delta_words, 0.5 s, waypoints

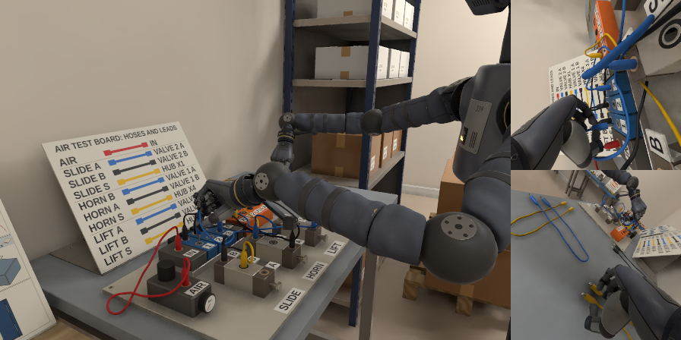R 112 382 1314, 0 100 0, -25 0 -97, 15, tips 17 26 106, 17 68 108, 7 44 74, -10 40 66, -22 39 60. L -130 318 748, -79 60 -9, 16 6 -98, 0, tips 16 -35 107, 19 -55 109, 7 -45 63, -10 -43 56, -22 -42 50. Base. Camera 1251, 0 25 97, 100 0 0

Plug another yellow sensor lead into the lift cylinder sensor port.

R right 3 down 27 away 6 cw 2 open 1i501499499m500500499r500500500l500500500 L right 2 down 13 near 3 tipaway 1 close 1t504479487i504520485m500500500r500500500l501501501 B500500500
